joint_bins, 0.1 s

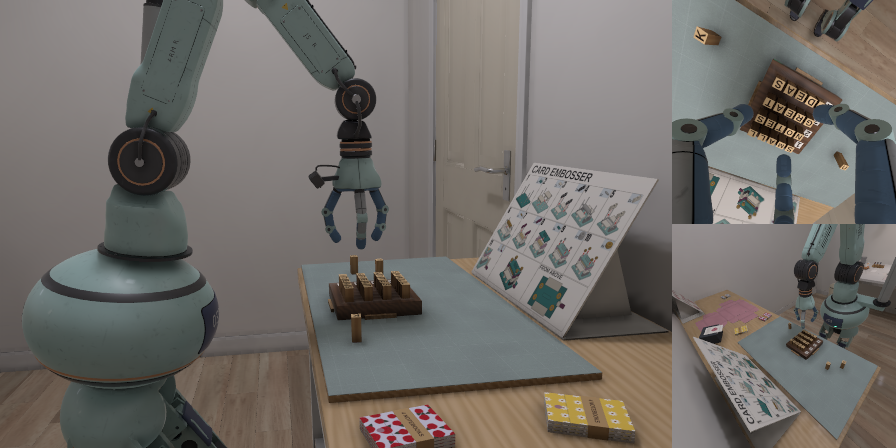R joints 4 7 128 1 37 -94, 342 -27 159, 0 0 -100, 3 100 0, 70, tips 0 -44 146, 37 21 147, -37 21 147. Torso joints 269. Base. Camera 189 -1007 364, 11 98 -18, 99 -12 -3

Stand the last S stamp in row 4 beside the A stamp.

125 126 123 126 135 132 142 128 128 128 128 128 128 128 128 128 128 128 128 128
